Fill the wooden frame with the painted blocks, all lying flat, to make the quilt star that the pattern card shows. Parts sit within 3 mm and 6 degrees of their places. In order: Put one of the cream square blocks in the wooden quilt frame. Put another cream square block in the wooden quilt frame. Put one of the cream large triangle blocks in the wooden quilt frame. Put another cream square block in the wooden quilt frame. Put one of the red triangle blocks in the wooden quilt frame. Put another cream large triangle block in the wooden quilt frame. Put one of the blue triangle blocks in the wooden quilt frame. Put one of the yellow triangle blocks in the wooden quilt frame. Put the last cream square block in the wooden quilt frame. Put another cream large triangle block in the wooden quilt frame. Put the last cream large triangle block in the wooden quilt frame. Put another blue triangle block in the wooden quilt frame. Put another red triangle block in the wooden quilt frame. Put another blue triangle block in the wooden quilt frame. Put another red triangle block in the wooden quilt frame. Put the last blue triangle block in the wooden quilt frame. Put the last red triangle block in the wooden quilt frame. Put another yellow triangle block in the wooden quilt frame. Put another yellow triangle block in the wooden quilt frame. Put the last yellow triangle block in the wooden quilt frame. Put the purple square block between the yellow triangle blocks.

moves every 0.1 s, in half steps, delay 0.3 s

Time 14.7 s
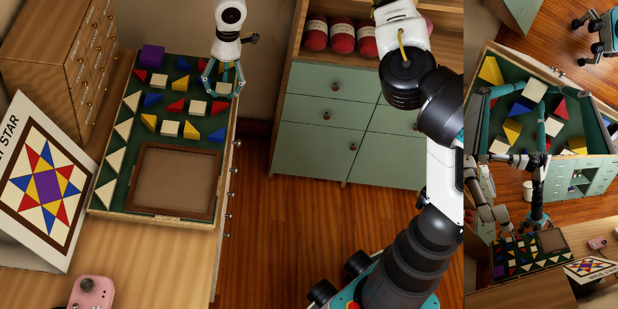C552 R514784521500600500489500401044t500457700i518511700m482512700e591665537

hold
hold
R497470479
R494448453
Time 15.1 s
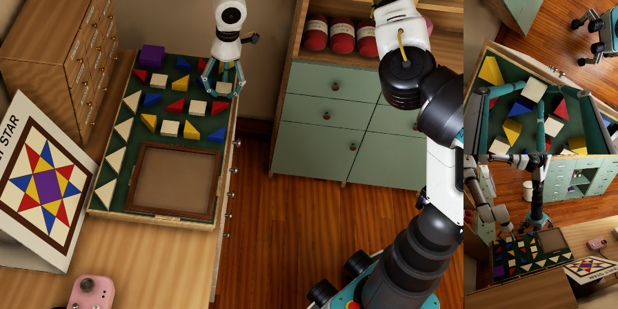C552 R514784521500600500489500401043t500456700i518509699m483510699e591665537

R485448409
R481466372501500498500e443502491
R475486342
R473494332
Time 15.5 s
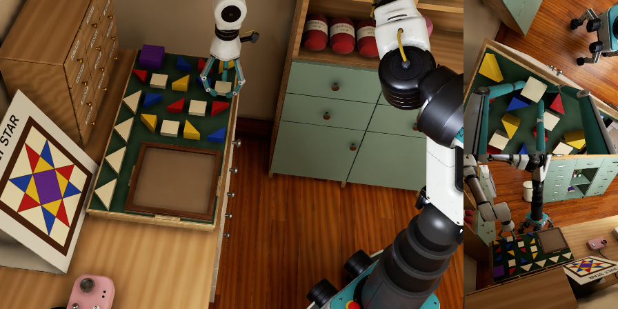C552 R513779518499600500489500401043t500456700i517509699m483509700e591664537

R473496328
R476498327e389548477
R474498326
R477500330
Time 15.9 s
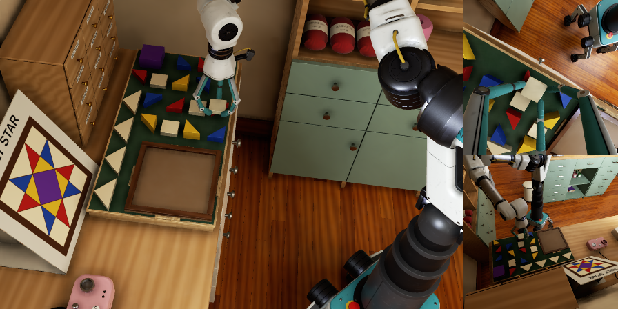C552 R509777494500600500489500401043t500456700i517509699m483509700e581664535

R479504353
R484510384
R492510428
R498506462
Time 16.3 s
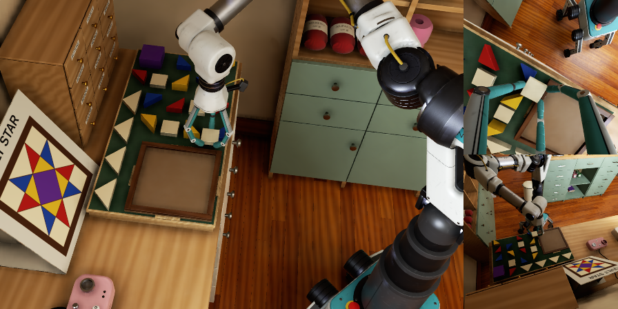C552 R505777468500600500489501401043t500456700i517509699m483509700e563672531

R501500485
hold
hold
hold
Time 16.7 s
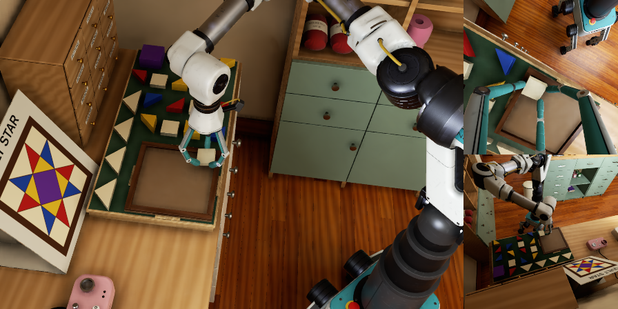C552 R503779456500600500489500401042t500456699i517509699m483508699e552679526

hold
hold
R504498500
R505498503
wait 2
R503496499
hold
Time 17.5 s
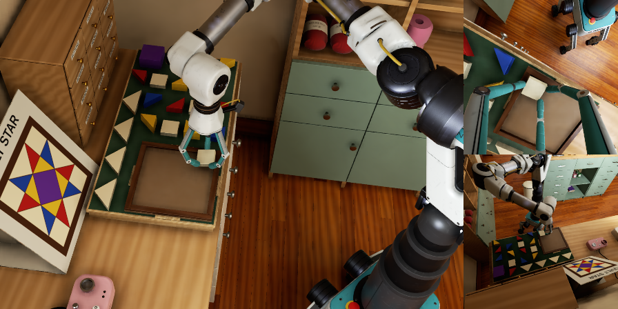C552 R503779456500600500489500401042t500456699i517509699m483508699e552679526

hold
R497500496500502500500
R493506497500506500500
R495510497
R498512499
R502508501
R506504501
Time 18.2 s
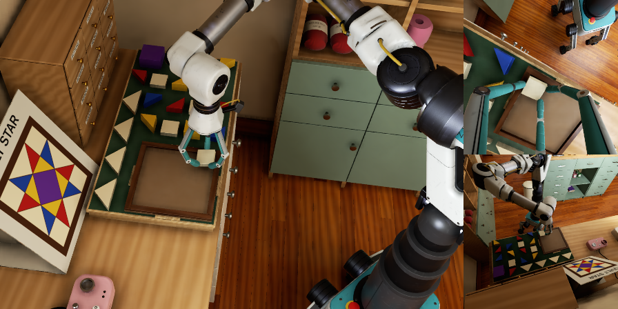C552 R502779456500600500488500401042t500456699i517509699m483508699e551680525

hold
hold
R504500502
R502500501
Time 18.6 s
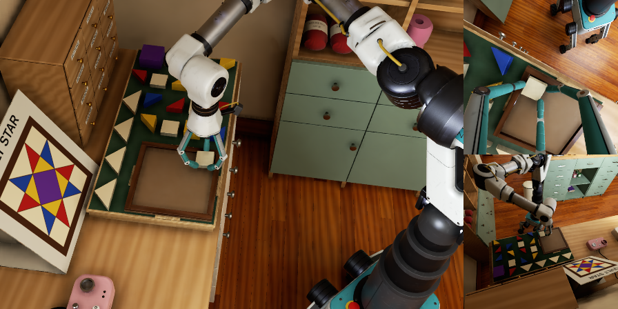C552 R502781456500600500486500401042t500456699i517509699m484509699e551680525

hold
hold
R504500500
R508498502
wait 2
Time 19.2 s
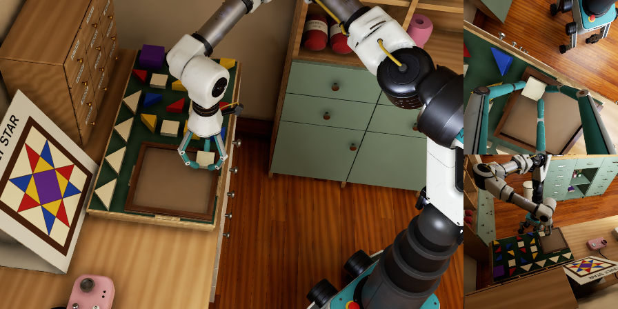C552 R502781456500600500486500401041t500456699i517508699m484509699e551680525

hold
hold
Rt500493500i503502500m497502500
hold
Rt500493500i503501499m497502499
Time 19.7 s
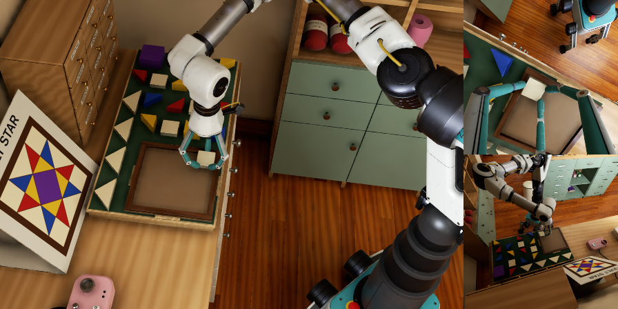C552 R503781456500600500486500401041t500456699i516508699m484509699e551680525

R503498499t500496500i503501500m497501500
Rt500499500i502501500
Rm499501501
Ri501502501
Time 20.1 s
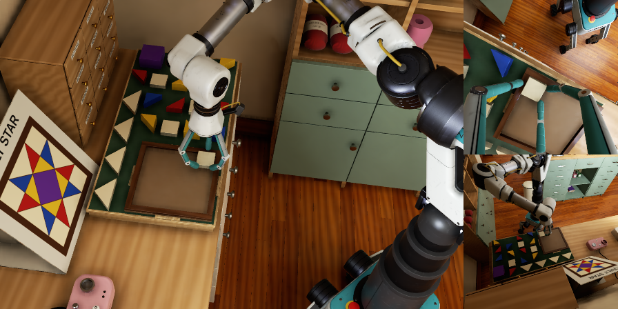C552 R503781456500600500486500401052t500448699i520510699m480511699e551680525

Rm500501500
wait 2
R503490499
R502482501
R499468515
R497460539
R491466575e552466525
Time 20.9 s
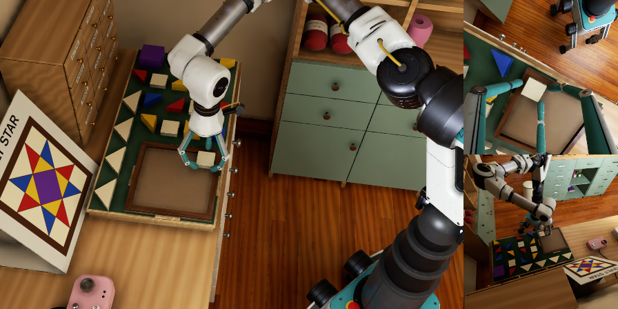C552 R503781456500600500486500401054t500448699i521512700m479512699e551680525

R487476611500498500500e568460530
R482486635e576458531
R483490649500496500500e572460525
R482496651e565470522
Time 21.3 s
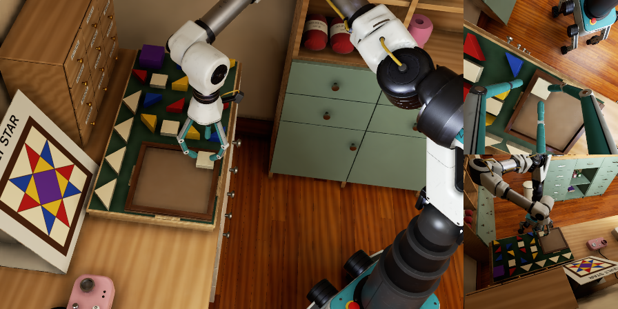C552 R501776466500600500486500401054t500448699i521512700m479512699e558675529

R483500649e556480518
R484504627501498503500
R490506601
R494504564
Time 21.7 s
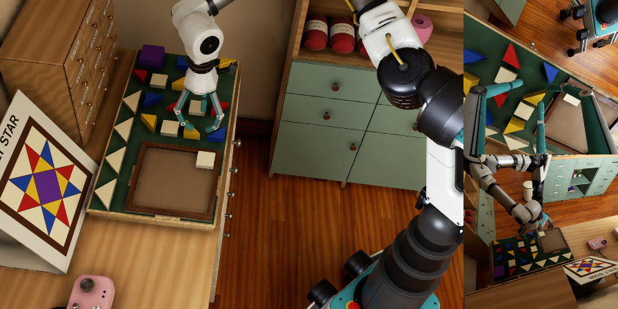C552 R499775486501600500488500401054t500448699i521512700m479512699e567670532

hold
hold
hold
hold
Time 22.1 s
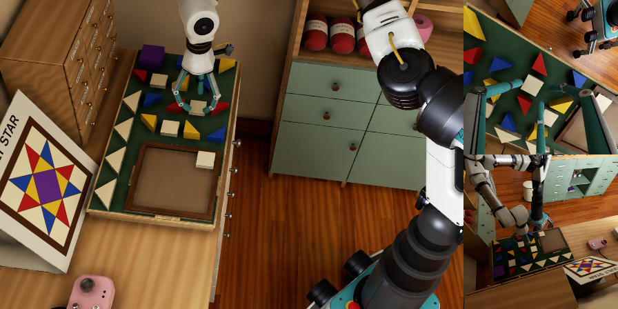C552 R497776502500600500489500401054t500448699i521512700m479512699e573668534

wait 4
R502498496
hold
hold
hold
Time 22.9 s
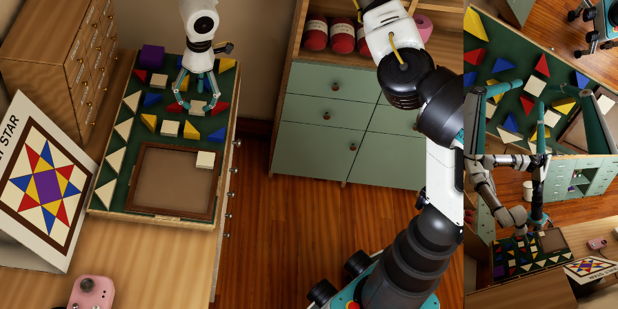C552 R496776502500600500489500401054t500448699i521512700m479512699e573668534

hold
R501516498
R501532498
R500542500
R501538498
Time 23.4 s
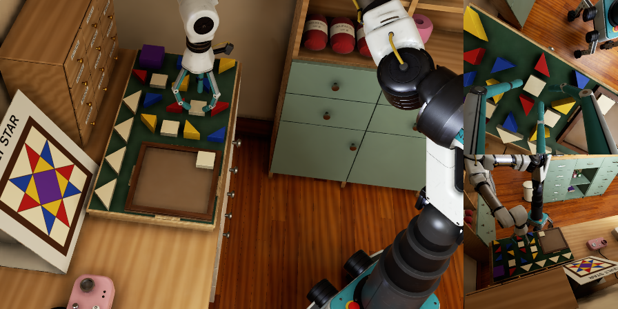C552 R496776502500600500489500401054t500448699i521512700m479512699e573668534

R503524499500500500500
hold
hold
hold
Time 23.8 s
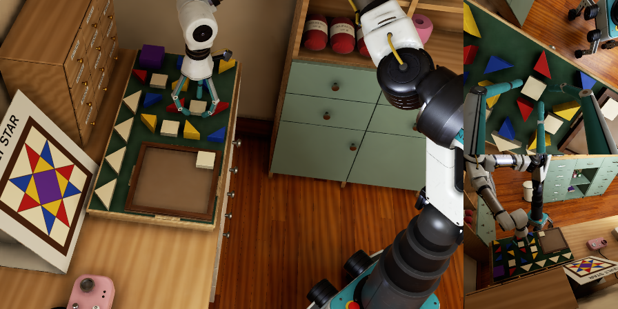C552 R496783502500600500489500401054t500448699i521512700m479512699e571669533

hold
Rt500506500i496498500m503498500
hold
Rt500506500
Rt500505500
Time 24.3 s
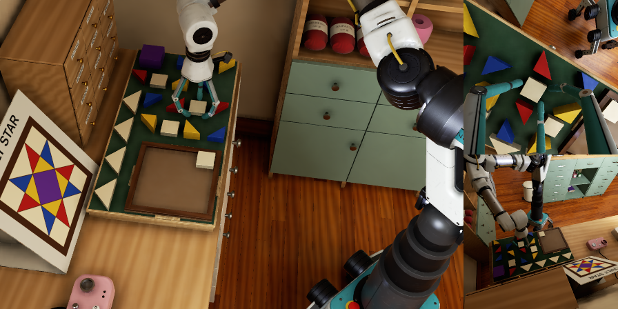C552 R496784502500600500489500401054t500449699i521512700m479512699e570670533

Rt500505500
Rt500506500m501499500
Rt500506500i499499500
Ri499497500m502497501
Rt500505499i499496499
Ri498495498m501495500
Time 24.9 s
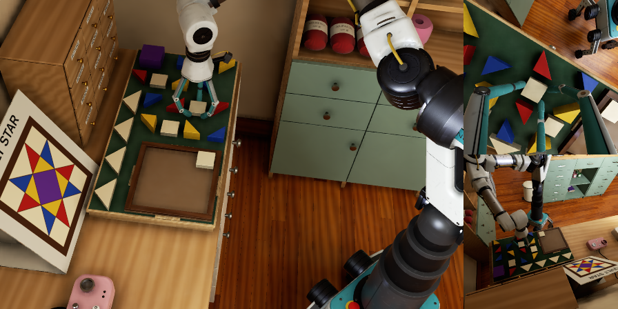C552 R496784502500600500489500401044t500457700i518512700m482511700e570670533

Ri499494499m501495499
Rm500495499
hold
hold
R491464482
